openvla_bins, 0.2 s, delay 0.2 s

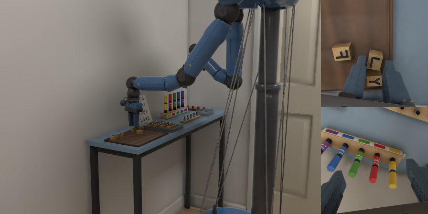R 156 -147 2442, -24 89 38, -11 36 -93, 94. L -145 94 2118, 1 98 19, -71 -13 69, 28. Base. Camera 531, 0 -98 -18

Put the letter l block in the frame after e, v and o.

128 128 128 128 128 128 255 128 132 129 128 128 128 75 128 128 128
